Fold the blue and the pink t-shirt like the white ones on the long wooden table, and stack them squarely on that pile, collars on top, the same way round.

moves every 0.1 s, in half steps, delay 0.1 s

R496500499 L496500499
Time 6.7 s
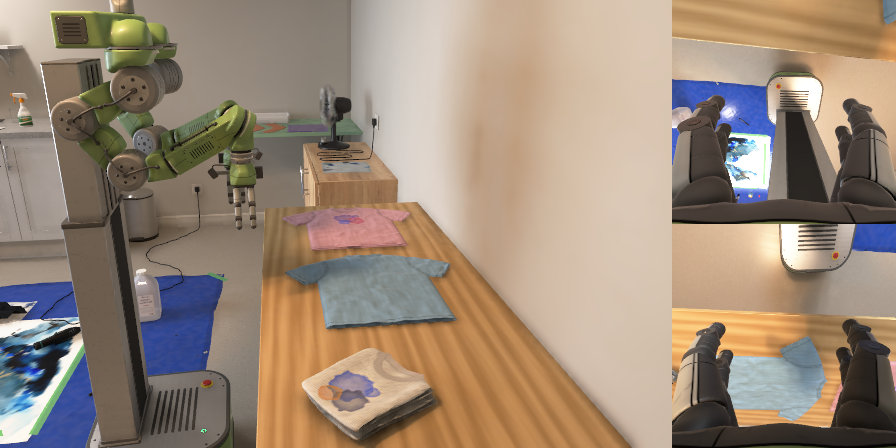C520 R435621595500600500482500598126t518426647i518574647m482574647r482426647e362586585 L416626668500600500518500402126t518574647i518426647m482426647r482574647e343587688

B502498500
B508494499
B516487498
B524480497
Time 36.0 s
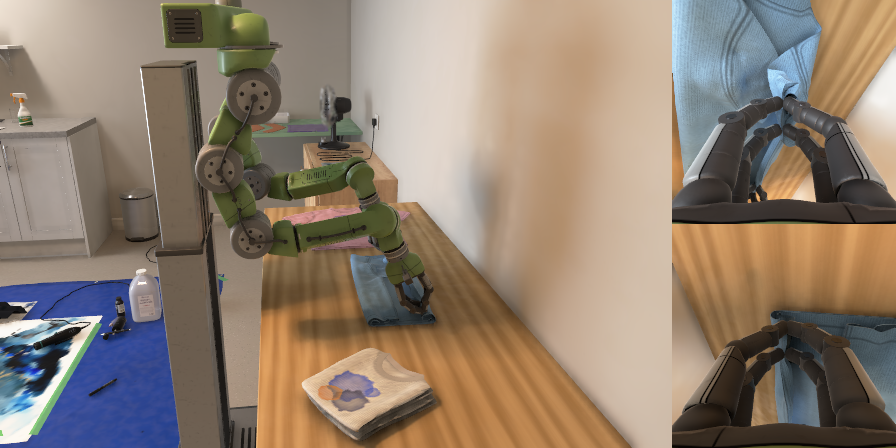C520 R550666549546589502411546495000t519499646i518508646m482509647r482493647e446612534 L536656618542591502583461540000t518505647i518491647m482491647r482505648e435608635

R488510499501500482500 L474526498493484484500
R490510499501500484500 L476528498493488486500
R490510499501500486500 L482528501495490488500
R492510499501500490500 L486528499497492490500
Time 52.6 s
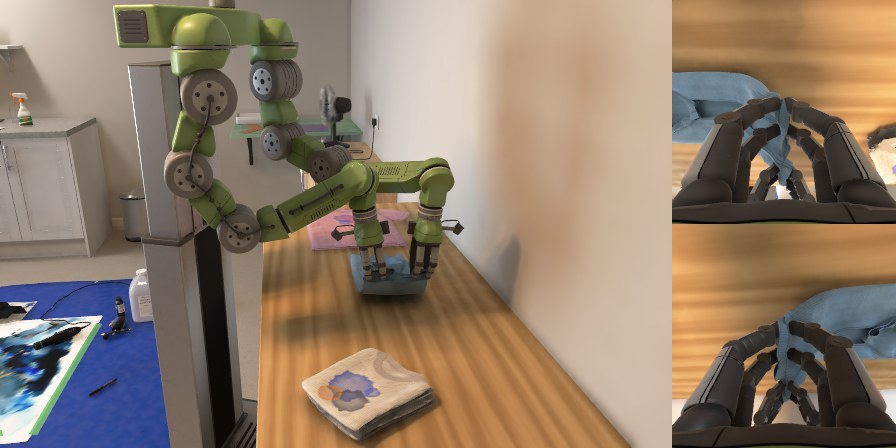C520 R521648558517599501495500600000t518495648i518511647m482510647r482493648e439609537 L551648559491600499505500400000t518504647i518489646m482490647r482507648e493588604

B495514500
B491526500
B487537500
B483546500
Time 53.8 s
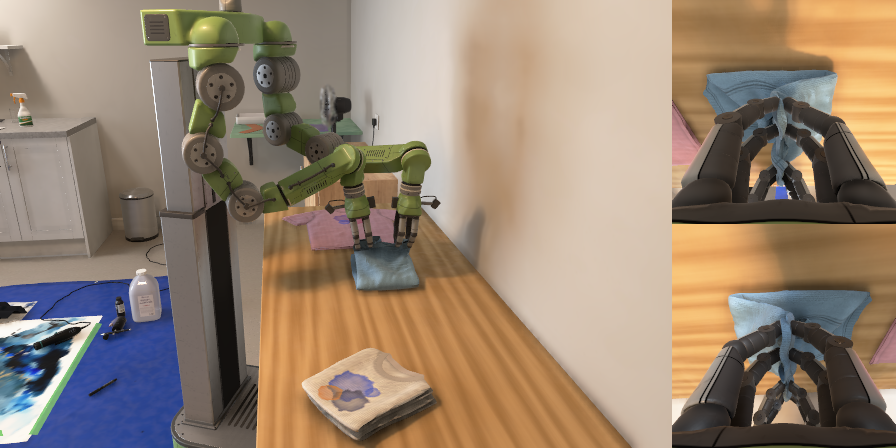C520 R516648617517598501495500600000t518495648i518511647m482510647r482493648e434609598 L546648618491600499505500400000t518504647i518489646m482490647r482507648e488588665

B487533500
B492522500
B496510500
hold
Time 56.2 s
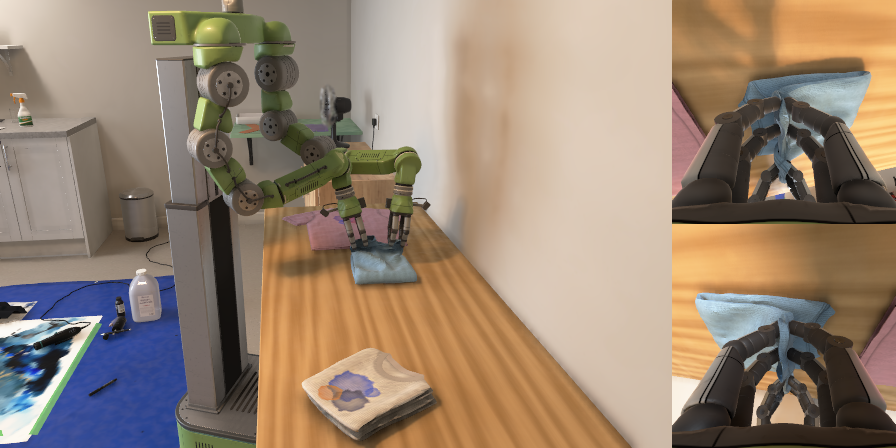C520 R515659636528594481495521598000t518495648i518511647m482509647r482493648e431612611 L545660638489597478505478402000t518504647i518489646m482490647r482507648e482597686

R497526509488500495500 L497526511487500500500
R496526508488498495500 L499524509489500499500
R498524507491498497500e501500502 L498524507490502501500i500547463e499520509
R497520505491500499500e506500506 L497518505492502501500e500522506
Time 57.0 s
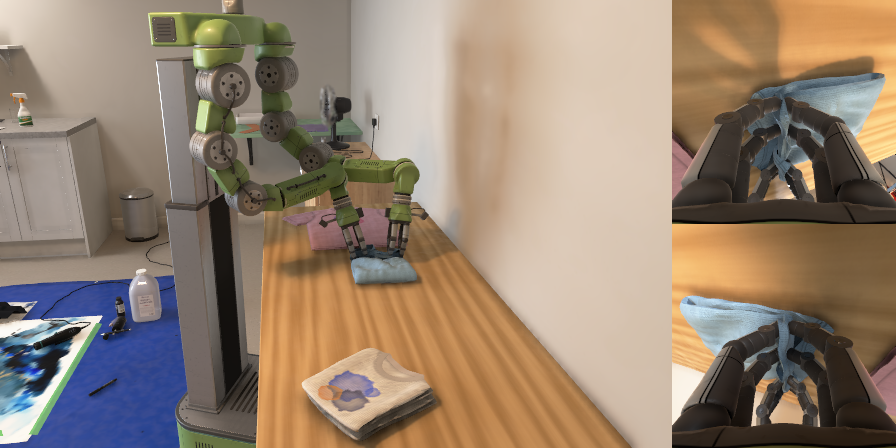C520 R515667639531590470495532594000t518495648i518511647m482509647r482493648e432613613 L545667640488594467505468405000t518504647i518489646m482490647r482507648e481602689

hold
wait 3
R498498501t500532476i500455467m500456466r500546462 L498498501t500469477i500544468m500544466r500455463
R499498503502500499500t500514489i500475485m500476485r500525482 Lt500487490i500524486m500524485r500476483
Rt500490498i500503498m500504498r500495496 L499498503502500499500t500511498i500497499m500496498r500506497
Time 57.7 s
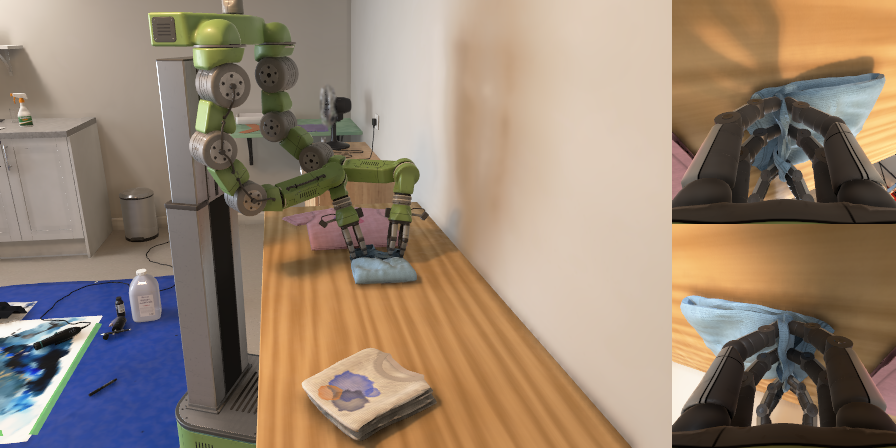C520 R515667639531590471495532595000t518494648i518511646m482509647r482492648e432613613 L544667640488594467505468405000t518505647i518489646m482490647r482507648e481602689

R499498503t500482499i500515500m500516499r500483498 L499498503t500519500i500485501m500485500r500518499
R499498503503500501500t500481500i500519502m500518501r500481499 L497496503t500520501i500481502m500482501r500520500
R499498504m500516502 L497496503502500499500t500513501i500485502m500484502r500516501
Rt500496501i500506501m500506501r500494501 L499498504t500504500i500494500m500494500r500506500
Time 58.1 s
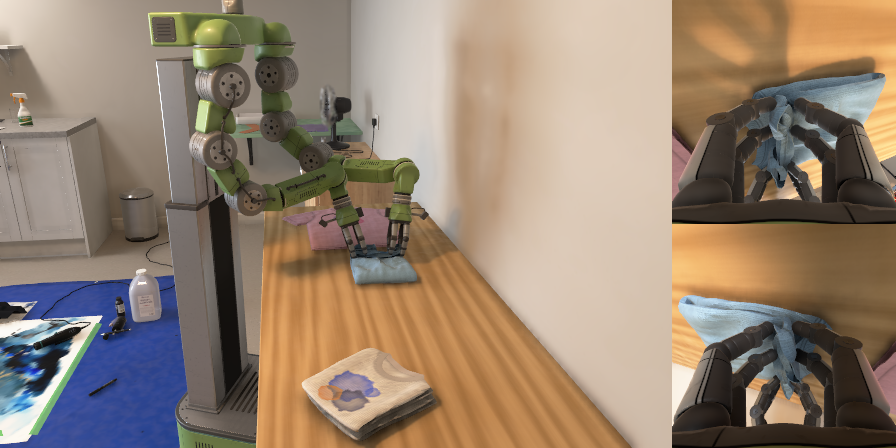C520 R515667639531591472495531595031t518476646i518523646m482523646r482477646e432613613 L544667641488594468505469405031t518524647i518477646m482477646r482523646e480602689

R497496503t500501500i500501500m500501500 L499498503503500501500t500499500i500499500r500500501
R497496503502500499500t500504499i500493498m500493498r500506499 L497498503i500501500m500502500r500498500
Rt500510497i500484496m500483496r500515496
R499498503502500499500t500500501i500500501m500500501r500501500 L497498503502500499500
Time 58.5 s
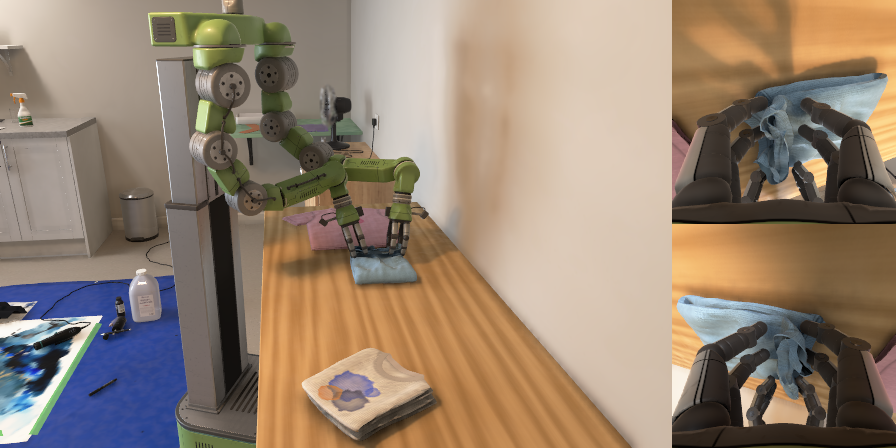C520 R515667640531591473495530595031t518476646i518523646m482523646r482476646e432613613 L544667641487594470505470405034t518525647i518475646m482475646r482525647e481602689

R497498503t500498501m500505501r500496501 L499496503
Ri500508502m500508502
Rt500498500
hold
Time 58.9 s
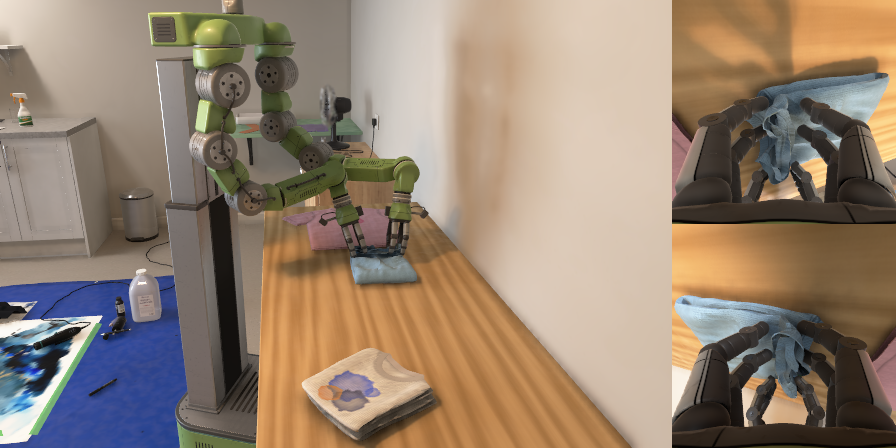C520 R514667640531591473495529595033t518476647i518524647m482524647r482476646e432613613 L544666642488595470505471405034t518525647i518475646m482475647r482525647e481602689

hold
R499498504504500501500 L498498507503500501500
R499498511506500500500 L497498511506500500500
R499496515507500502500 L497496516508500499500
R495496518507500502500 L497496516508500499500
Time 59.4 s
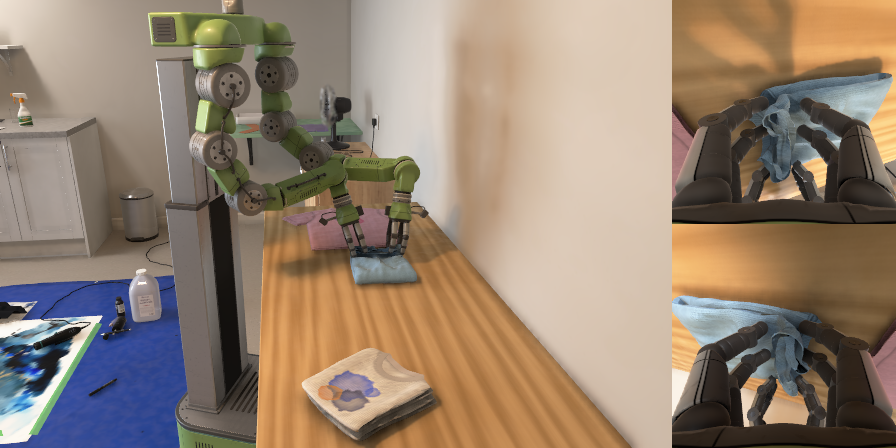C520 R515666642531592476495527596033t518475646i518525647m482524647r482475646e432613613 L544666643487595473505473404034t518525647i518475646m482475647r482525647e480601689

R497494518509500501500 L497494518509500501500
R497494516511500501500 L497494516509500501500
R498492513511500501500 L496492514511500501500
R497492511511500501500 L497492511511500501500
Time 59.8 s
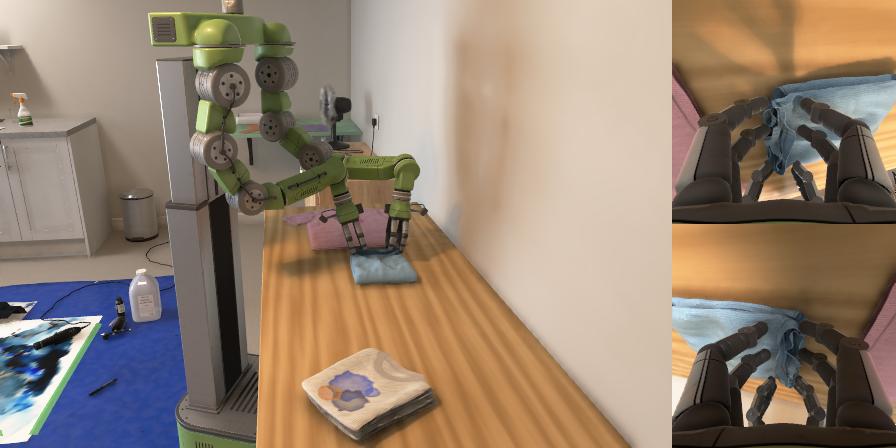C520 R514666645529594482495520598034t518475646i518525647m482524647r482475646e433613613 L544665647487597479505479402034t518525647i518475646m482475647r482525647e481601689

R499488511511500503500 L499488509511500501500
R499484509510500505500 L498484507512500498500
R500476506510500505500 L498476507512500498500
R499470504510500505500 L497470505510500499500
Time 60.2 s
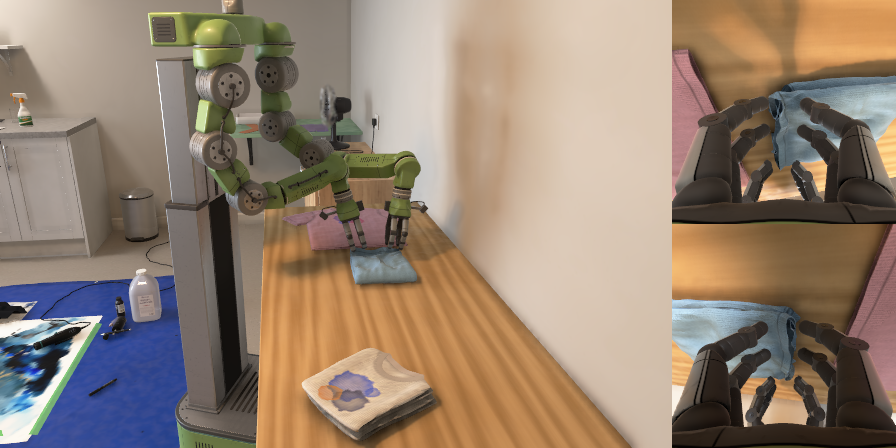C520 R514663648527596489495513599034t518475646i518525647m482524647r482475646e433612613 L544663649487598487505487401034t518525647i518475646m482475647r482525647e481599688

R497466503510502505500 L499464503510500499500
R496464501509502503500 L497464503510500499500
R498464501508500504500 L499464503508500499500
R498468501508500504500 L498468501506500500500
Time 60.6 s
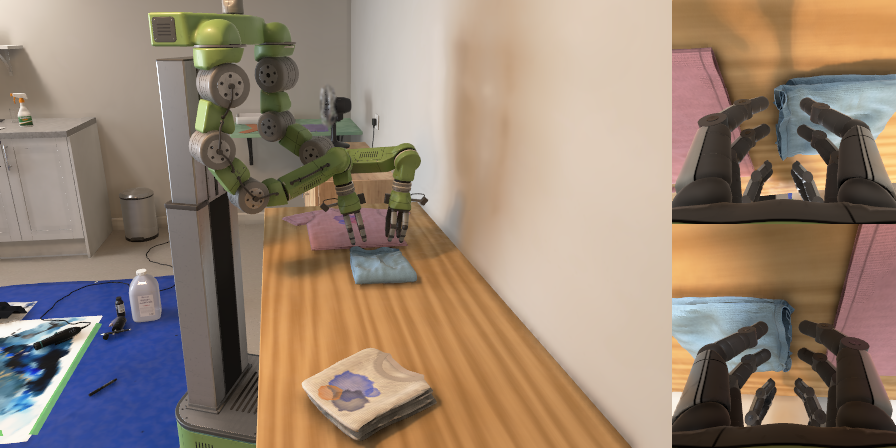C520 R514656649524597496495506600034t518475646i518525647m482524647r482475646e434611613 L544656650488599493505494400034t518525647i518475646m482475647r482525647e481596686

R501480502 L497480499504500501500
R500492500
L498498501
hold
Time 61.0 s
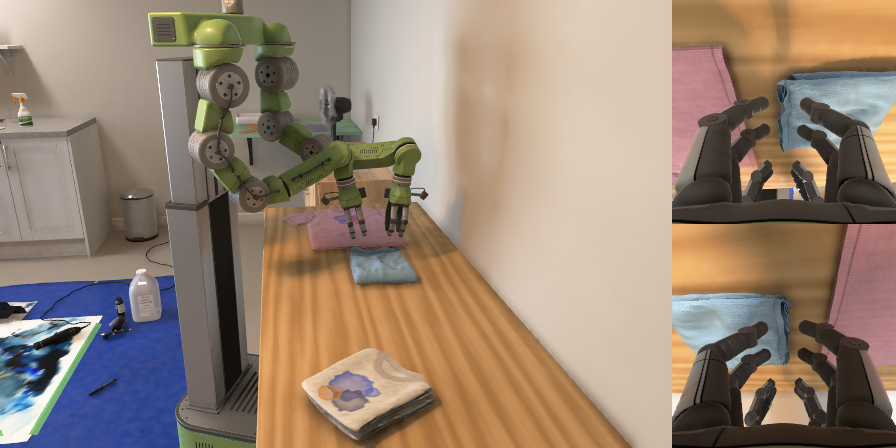C520 R514653649523597498495503600034t518475646i518525647m482524647r482475646e435610613 L544653650488599496505496400034t518525647i518475646m482475647r482525647e482595686

B500499500
B503491500
B508477500
B512463500
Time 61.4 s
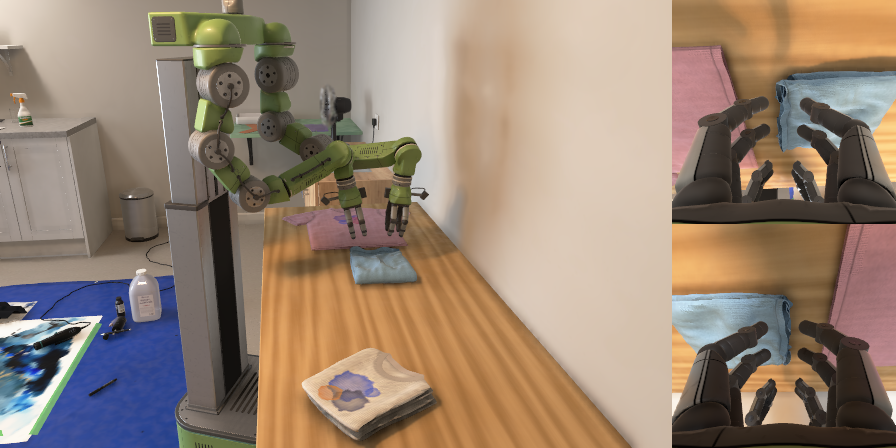C520 R514653646523597497495504600034t518475646i518525647m482524647r482475646e435610609 L544653648488599495505496400034t518525647i518475646m482475647r482525647e482595682

B514457500
B513460500
B509472500
hold
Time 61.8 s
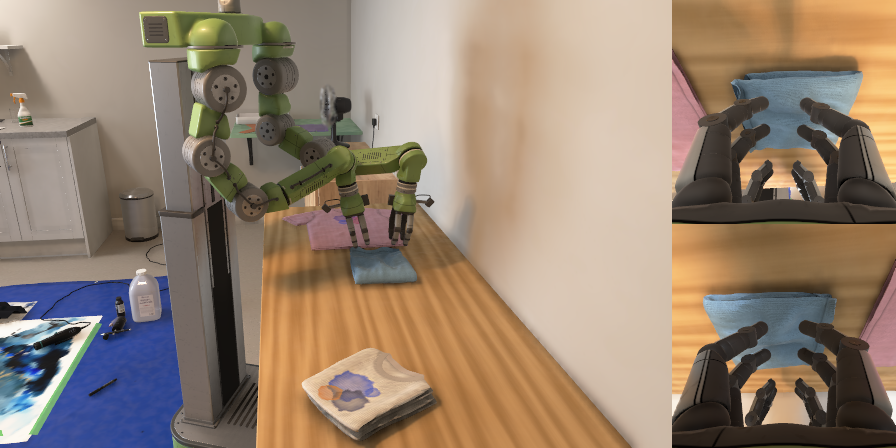C520 R516653626523597499495502600034t518475646i518525647m482524647r482475646e436610592 L545653627488599497505498400034t518525647i518475646m482475647r482525647e483595665

hold
hold
hold
hold
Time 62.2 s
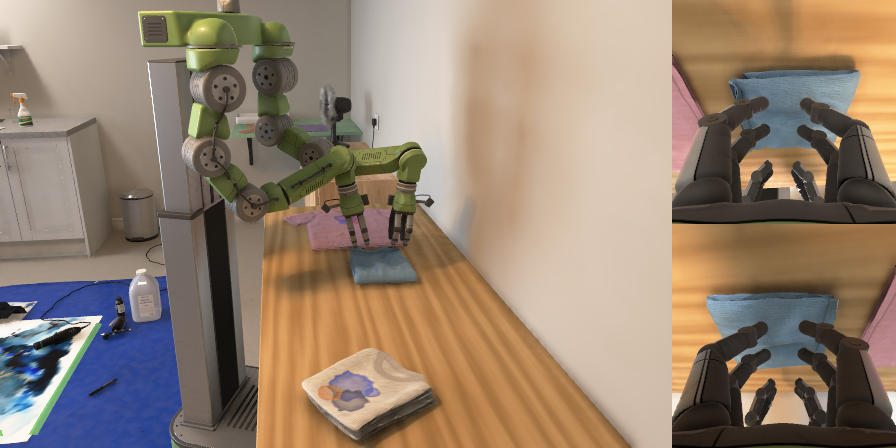C520 R515653630523597497495504600034t518475646i518525647m482524647r482475646e436610593 L545653632488599495505496400034t518525647i518475646m482475647r482525647e482595666

hold
hold
hold
hold
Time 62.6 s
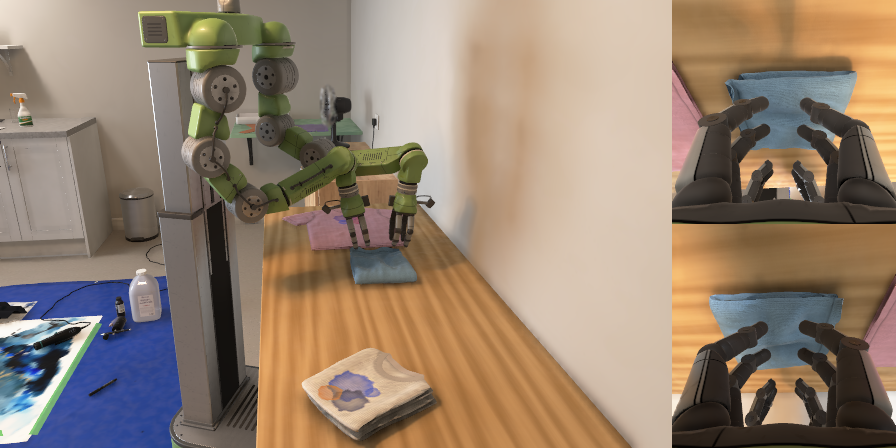C520 R515653627523597499495503600034t518475646i518525647m482524647r482475646e436610592 L545653629488599496505497400034t518525647i518475646m482475647r482525647e483595665

hold
R501500489501500502500 L499500490502500499500
R503500470504500505500 L503500470504500499500
R505502456505500509500 L503502457506500498500
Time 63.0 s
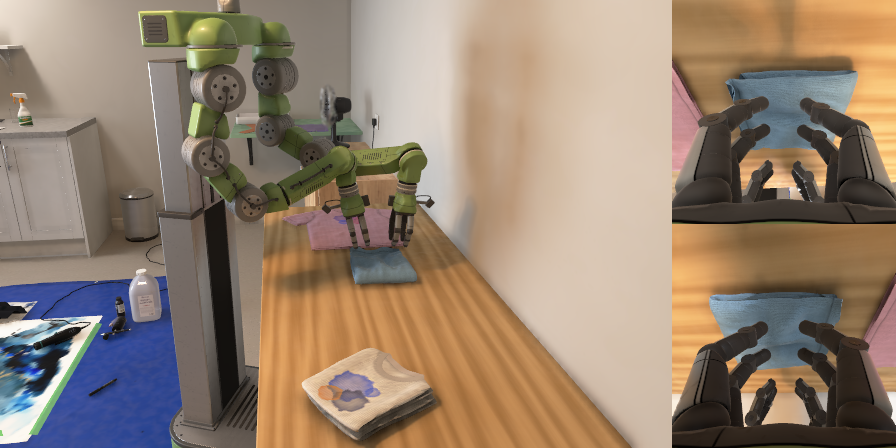C520 R516653626521598499495502600034t518475646i518525647m482524647r482475646e436610592 L545653627488599497505498400034t518525647i518475646m482475647r482525647e484594664

R505506452505500509500 L504504453506500498500
R504508453506500511500 L503506451505500496500
R504510454506500511500 L502508453505500496500
R504510454504500511500 L500510456505500496500
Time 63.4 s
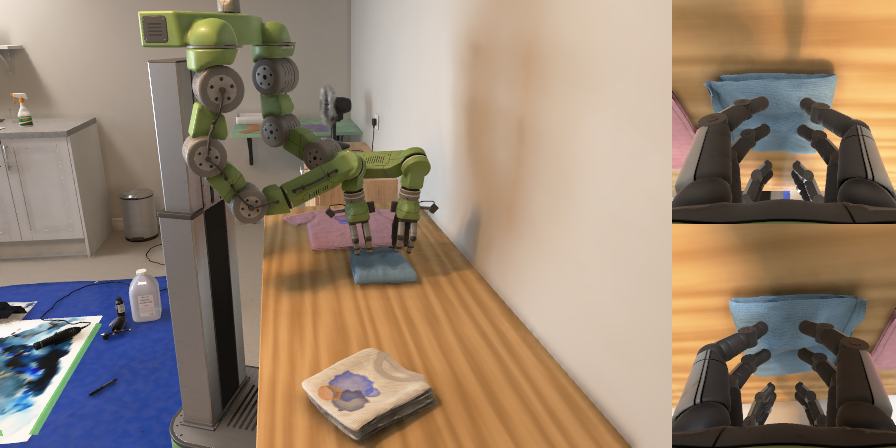C520 R517655615513599504495497600034t518475646i518525647m482524647r482475646e437610590 L546655616490599502505503400034t518525647i518475646m482475647r482525647e487593658

R504512454503500510500 L500512456505500496500
R503516457502500508500 L500516456505500496500
R502520460502500506500 L501520458503500497500
R502526461501500504500 L500524462501500496500
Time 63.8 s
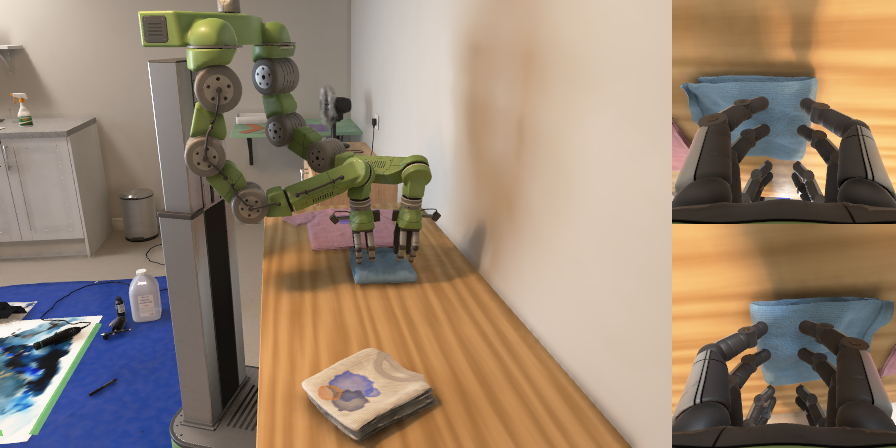C520 R518658607507600506495495600034t518475646i518525647m482524647r482475646e438610588 L547658608492600505505506400034t518525647i518475646m482475647r482525647e490592651

R502528468501500504500 L498528467501500496500
R500528473 L498528473501500496500
R500524479501500502500 L499524477
R498514488 L499514490499500498500
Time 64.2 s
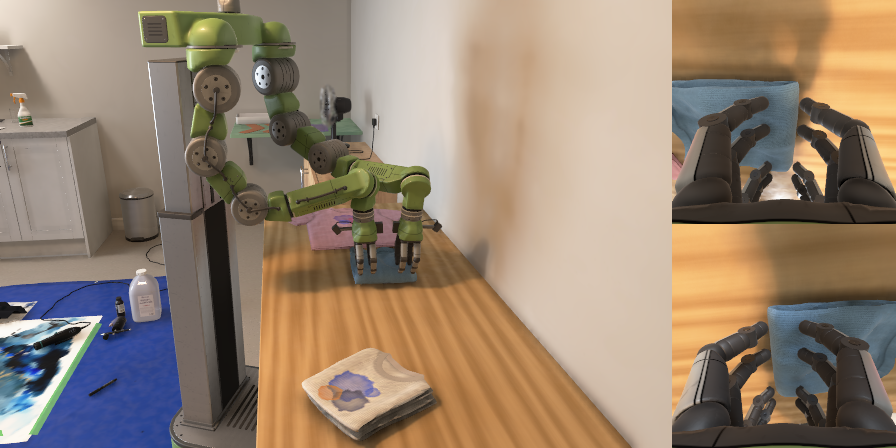C520 R518664601505600507495493600034t518475646i518525647m482524647r482475646e439611587 L547664602494600506505507400034t518525647i518475646m482475647r482525647e491592647

hold
hold
L498498501
hold
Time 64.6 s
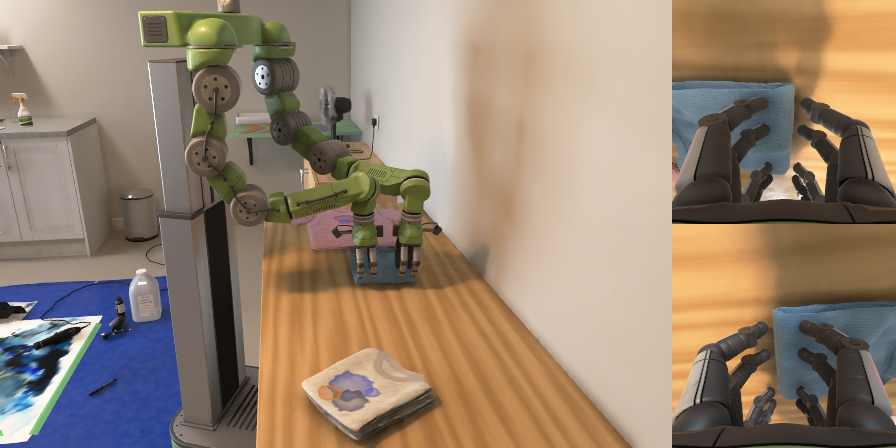C520 R518665600505600507495493600034t518475646i518525647m482524647r482475646e438611587 L547665602494600506505506400034t518525647i518475646m482475647r482525647e491592647

R498500501
R498506501 L498504501
R498512501 L498510501
R498514501 L498514501
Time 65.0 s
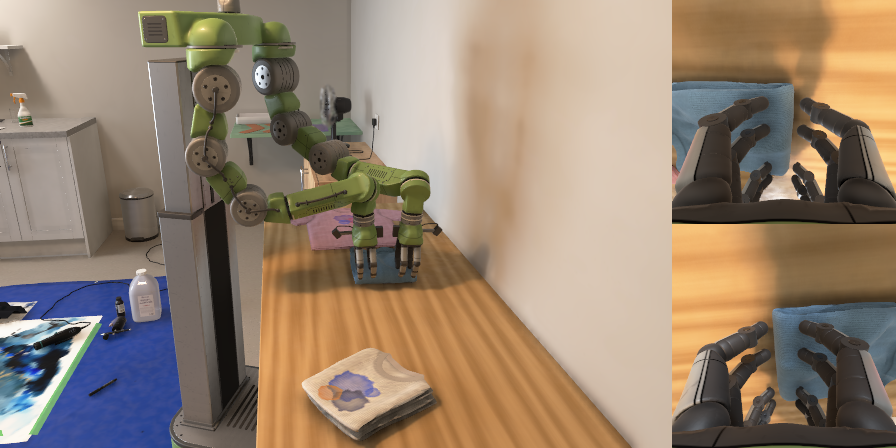C520 R518666600505600507495493600034t518475646i518525647m482524647r482475646e438611587 L547666602494600506505506400034t518525647i518475646m482475647r482525647e491592646

R498516501 L498514501
R498516501 L498516501
R498514501 L498516501
R498514501 L498514501
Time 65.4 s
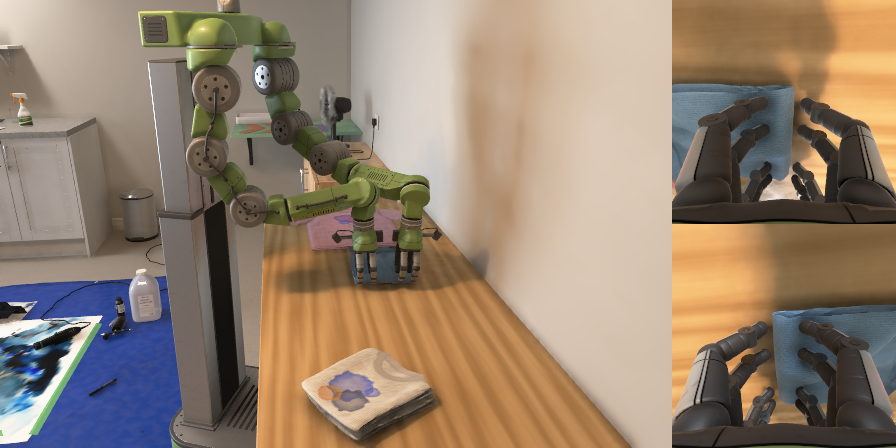C520 R518669600505600507495493600034t518475646i518525647m482524647r482475646e438612587 L547669601494600506505506400034t518525647i518475646m482475647r482525647e492593646

R497514499 L498514501
R497514499 L498514501
R498514501 L498514501
R498512501m500501500
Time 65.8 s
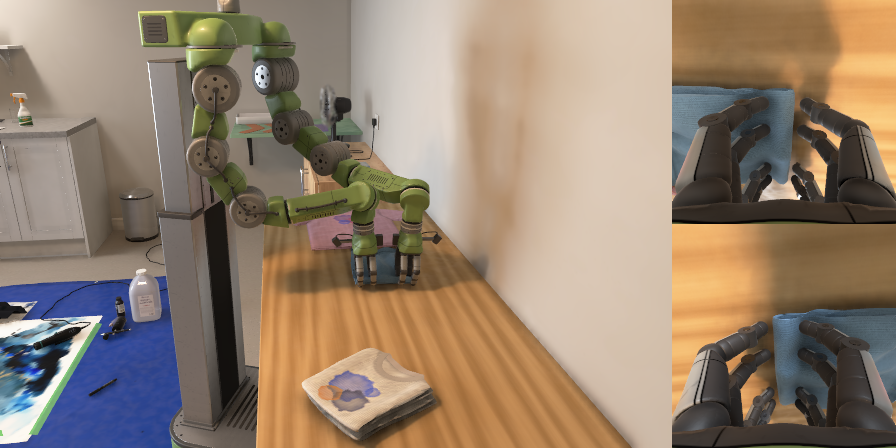C520 R518671600505600507495493600033t518475646i518524646m482524646r482475646e438612587 L547672601495600506505507400033t518525647i518475646m482476646r482525647e492593645

L498508501500500500500m500499500
Ri500501501 Li500500501
hold
Rt500503500i500499501m500498500r500502500 L497508503t500497500i500501501m500502500r500497500
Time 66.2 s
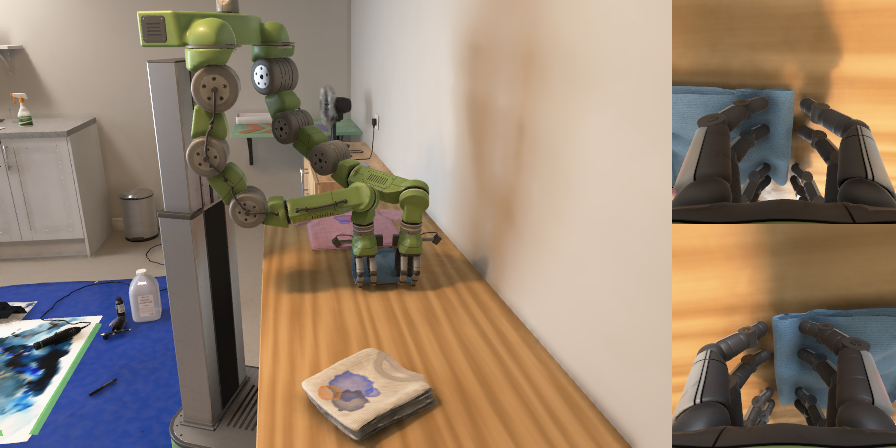C520 R518672600505600508495492600033t518475646i518524646m482524646r482475646e438612587 L547672601495600507505507400034t518525647i518475646m482475646r482525647e493592645

R497508503t500505500i500497501m500496500r500504500 L497508505t500495500i500504501m500504500r500495500
R497508505 L497508509t500495500r500495500
R496510508t500505500i500497501m500496500r500504500 L497508511t500495500i500504501m500504501r500495500
R496510508496500501500t500505500i500497501m500496500r500504500 L497508511496500501500t500495500i500504501m500504501r500495500
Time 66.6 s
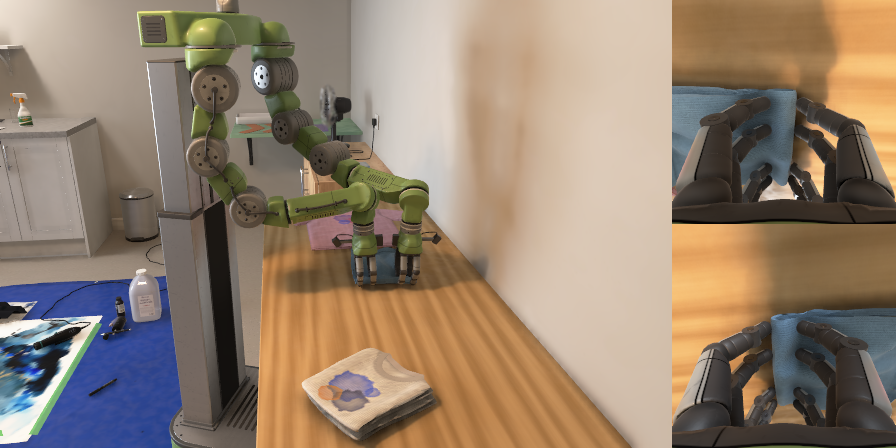C520 R518672601505600508495492600025t518480647i518521645m482520646r482479646e438612587 L547672602495600507505507400025t518519647i518479646m482479646r482520647e492593646

R496508508t500505500i500498501m500497501r500504500 L497508511t500495500i500504501m500504501r500495500
R496508508496500499500t500505500i500498501m500497501r500504500 L497510511t500494500i500504501m500505500r500495500
R496510508t500505500i500498501m500497501r500504500 L497510511t500494500i500504501m500505500r500495500
R496510508t500505500m500496500r500504500 L497510511498500501500t500493499i500504500m500505500r500494500
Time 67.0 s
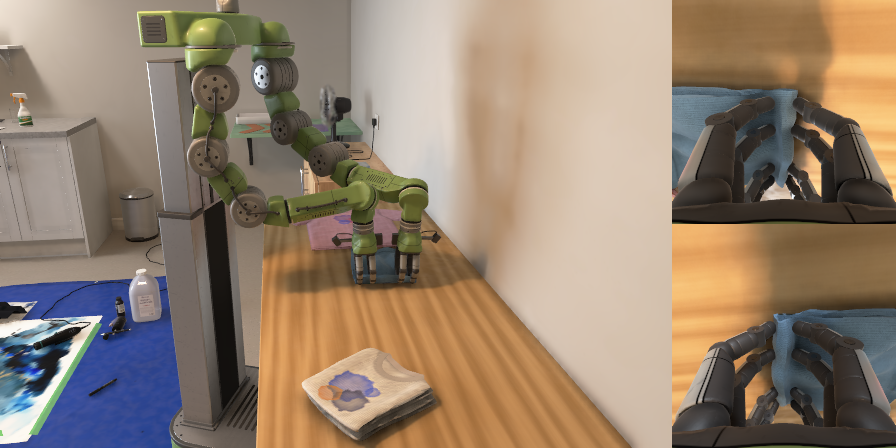C520 R518672602506600506495494600014t518486647i518516645m482515646r482483646e438612588 L547671603495600505505506400017t518516648i518482646m482483647r482515647e491594647

Rt500505500i500499502m500496501r500505500 L497510511t500498499i500504500m500505500r500494500
R497510503t500506500i500499502m500496501r500505500 Li500505500m500505500r500494500
Rt500507499i500499502m500496500r500505500 Lm500505500r500494500
Rt500502499i500498501m500494500r500506500 Lm500505500r500493499
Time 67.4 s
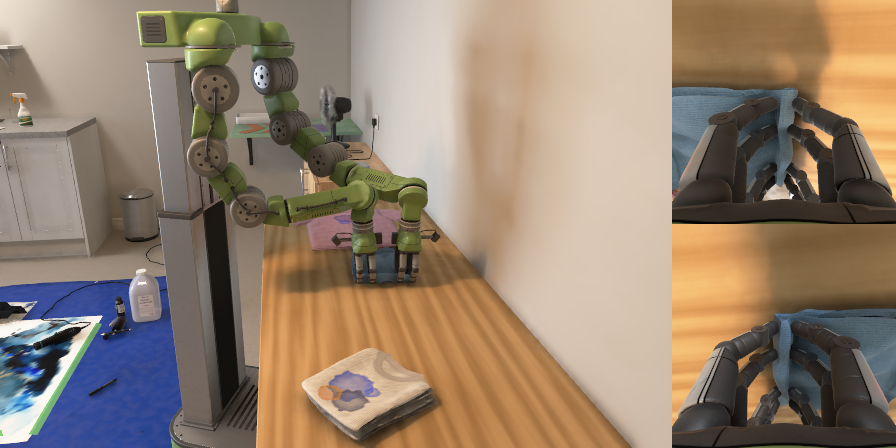C520 R518671603506600506495494600010t518489648i518514646m482513647r482485647e439612588 L547671604496600505505505400015t518516648i518485646m482487647r482511648e491595648

Ri500497501r500507500 Li500499500m500506500r500492499
Ri500502501m500497500r500507499 Lm500501499r500491498
Rt500508497i500496499m500492497r500509496 Lt501494498i500504499m500507497r500492496
Rt500516493i500485494m500481491r500520490 Lt501487495i500516494m500518492r500481490
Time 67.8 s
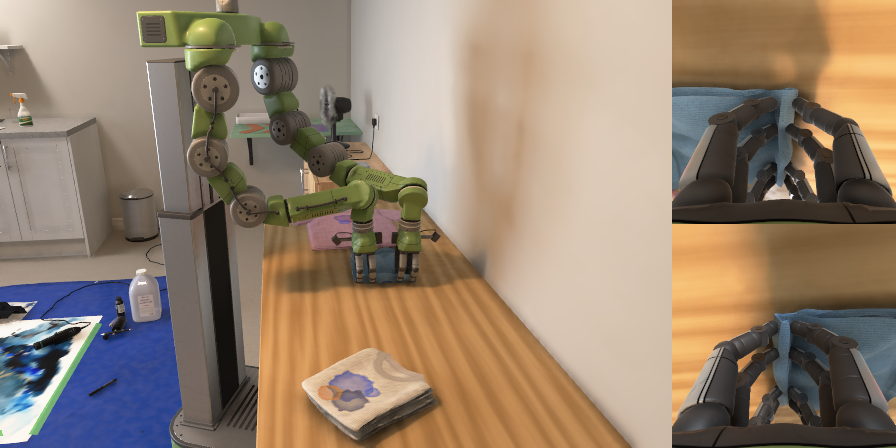C520 R518671603506600506495494600010t518488647i518514646m482512648r482487648e438612588 L547671604495600505505505400014t518515647i518485646m482487647r482509648e491595648

R496512501t500522489i500475488m500472484r500529484 Lt501480491i500526488m500528486r500472483
Rt500521489i500474486m500470482r500529483 Lt500480490i500528486m500531483r500469481
Ri500474487m500471483r500528485
Rt500519490 Lm500529484
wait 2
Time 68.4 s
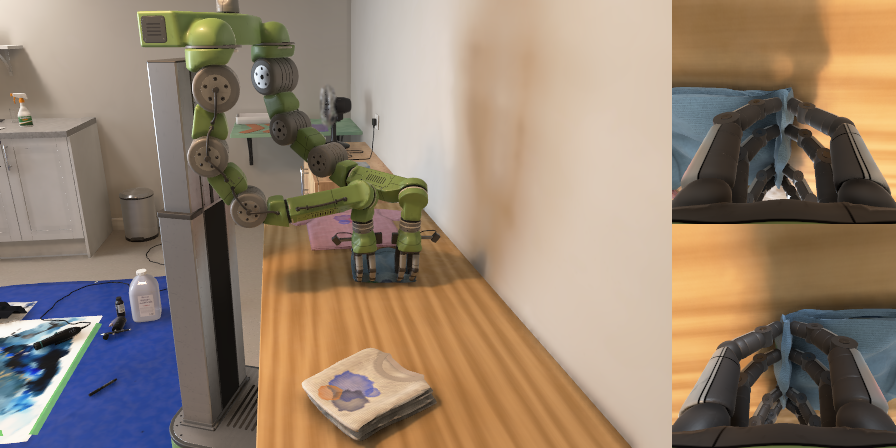C520 R518671603506600506495494600004t519493646i518512645m482510646r482490646e438612588 L547672604495600505506505400001t518508645i518491644m482490646r482508647e491595648

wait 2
R496502499 L497500503
R496494499498500501500 L497492503499500503500
R496488501 L497486505
R497480503497500499500 L497478505
R495474504r500527485 L497474505498500501500
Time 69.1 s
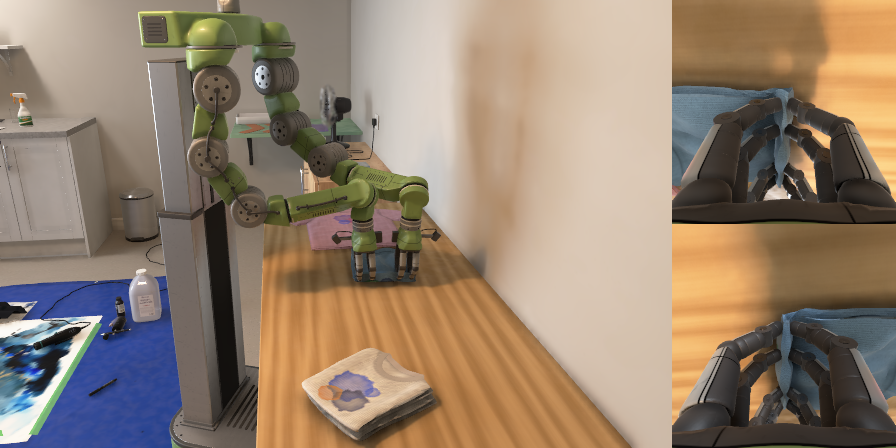C520 R518670603506600505495495600003t519493646i518512645m482510646r482490646e438612588 L547670605494600504506504400001t518509645i518492644m482490646r482507647e490595649

R495470504497500499500 L497468503
R497468503497500499500 L497468505499500503500
R499464504497500499500 L499464504499500503500
R497462505497498499500 L500462506496498501500
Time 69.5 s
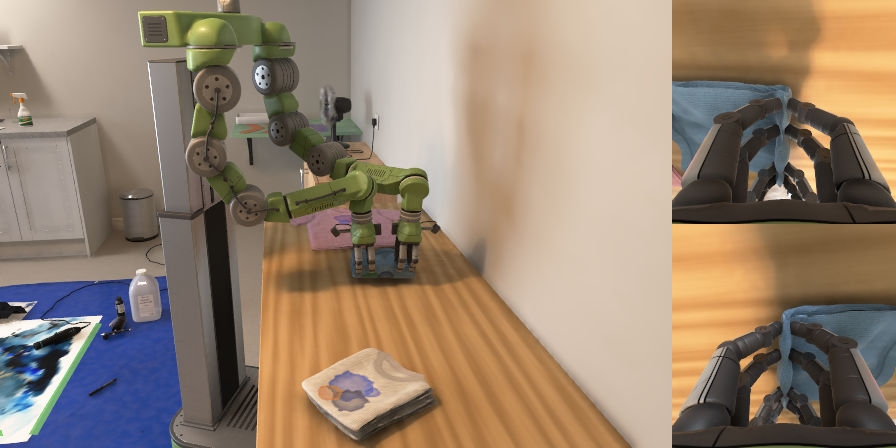C520 R518662604507600504495497600003t519493646i518512645m482510646r482490646e438611588 L547662605493600503506503400001t518509645i518492644m482490646r482507647e490593650

R498458507496498499500 L499458509494498502500
R498454507493496498500 L499452509494498502500
R501450508493496498500 L499450511494498502500
R500448506 L499450511496496501500
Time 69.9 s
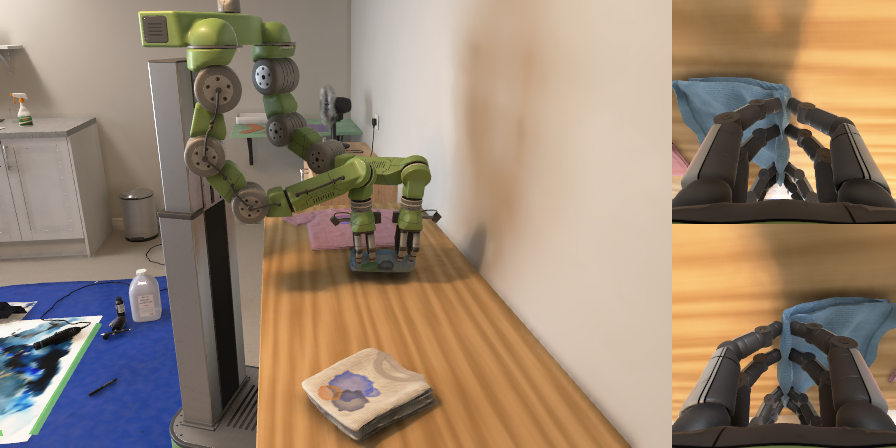C520 R518655605508600500493500600003t519493646i518512645m482510646r482490646e439608589 L547654606492600499507499400001t518509645i518492644m482490646r482507647e489592653

R500448506496498499500 L499448511494496502500
R499450504493494498500 L501448510494494500500
R501448504493490498500 L501448510494492500500
R502448499494488500500 L500448513496488499500
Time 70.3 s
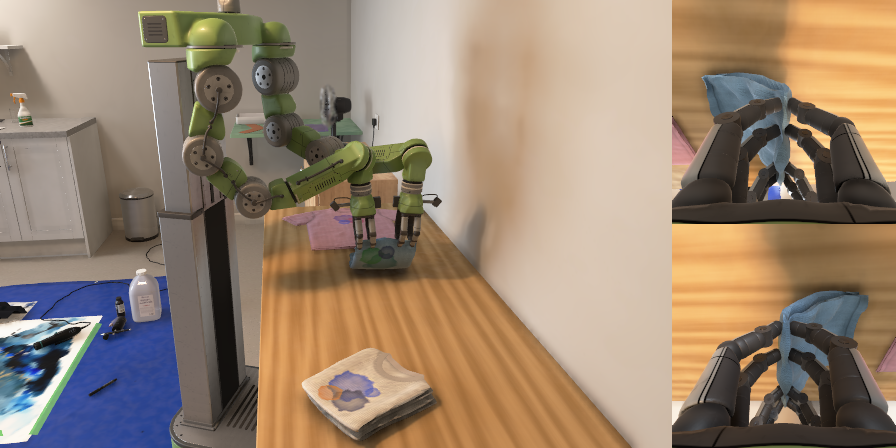C520 R518644606510599497490504599003t519493646i518512645m482510646r482490646e441605590 L547644608492600494511495401001t518509645i518492644m482490646r482508647e488590655

R502446499494488500500 L500446513496486499500
R503446497494486500500 L502446512494486500500
R505448496493486498500 L504448511494488500500
R505452496493486498500 L503450510496486499500
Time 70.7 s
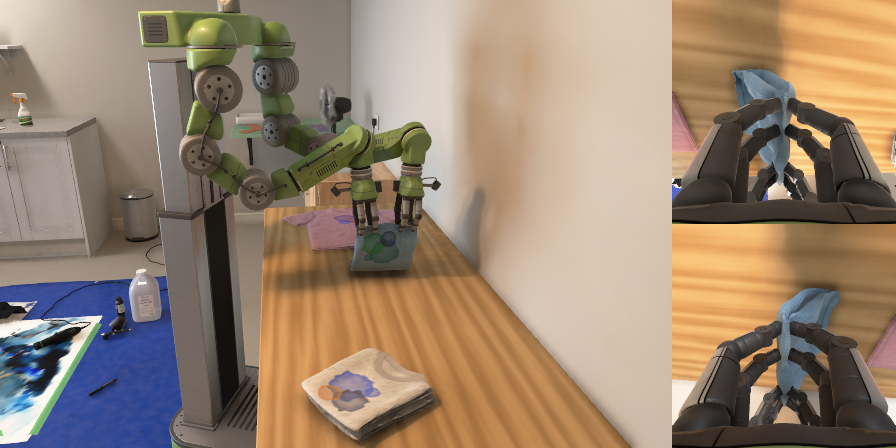C520 R519633605510599494480508598003t519493646i518512645m482510646r482490646e443599591 L548633611494599489520491402001t518509645i518492644m482490646r482508647e488587657

R505456496493486498500 L503454510496486499500
R506462494493482498500 L502462512493482498500
R510466492492476496500 L504466511492476496500
R513470489492474496500 L504472511492472496500
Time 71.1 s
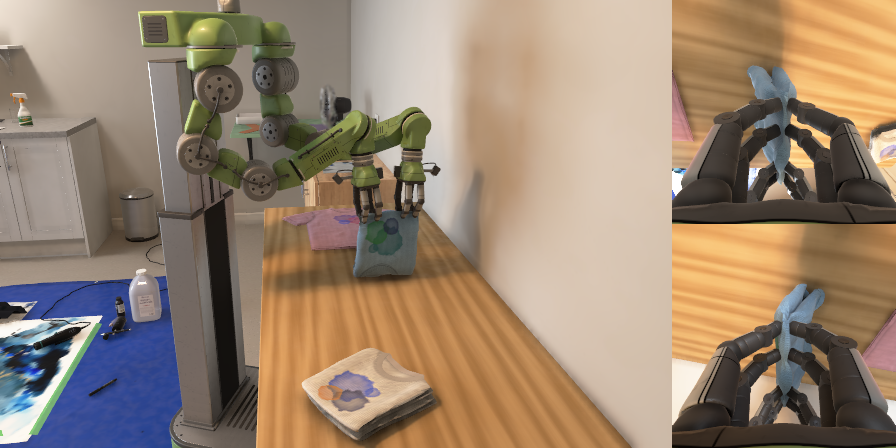C520 R521624604513599490469513594003t519493646i518512645m482510646r482490646e445593591 L549624613497599484531486406001t518509645i518492644m482490646r482508647e487586660

R515472489492472496500e502474499 L506472511492472496500e497506505
R518474486492472494500e499482498 L506476511492472496500e495506510
R520476483492470494500e504486499 L506476511492472494500
R522480482492472494500e510494497 L506480511494472496500
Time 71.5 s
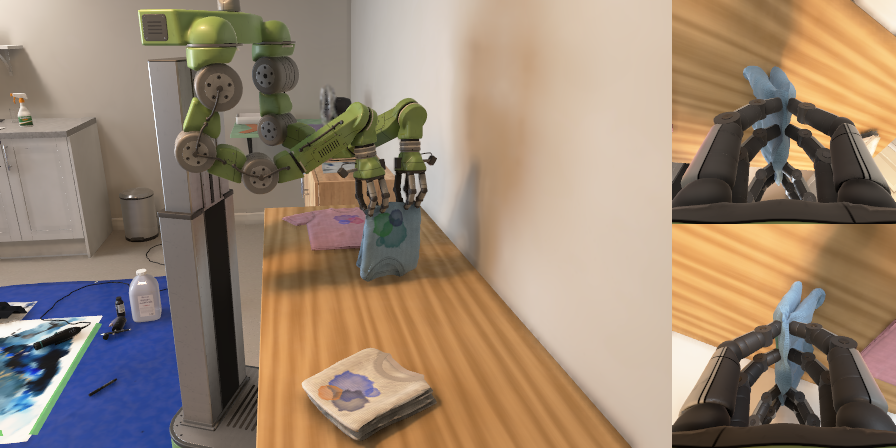C520 R525619601518598488452520585003t519493646i518512645m482510646r482490646e446590591 L551619615503598479549480415001t518509645i518492644m482490646r482507647e485588662

R522480482492472494500e511494496 L506478511494472496500
R524480482492472494500e510494497 L505482509492472496500
R524482482492472496500 L504482507492472494500
R522482484492472494500 L502482506494472494500
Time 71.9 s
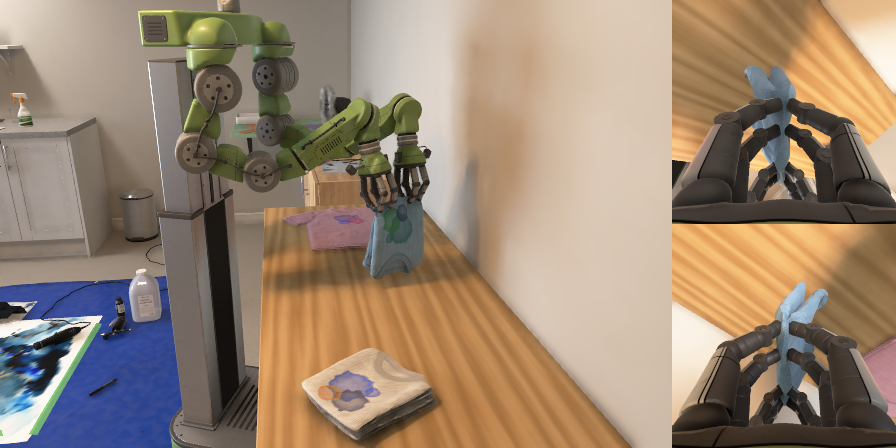C520 R531614597524596487434526571003t519493646i518511645m482509646r482490646e448588591 L553614617512596475566473430001t518509645i518492644m482491646r482507647e484590663

R520482485494472494500 L499484504494474496500
R521482487496472493500 L499484503496472495500
R522484489496472495500 L501484502498472494500
R522486489496472495500 L499484503498472494500
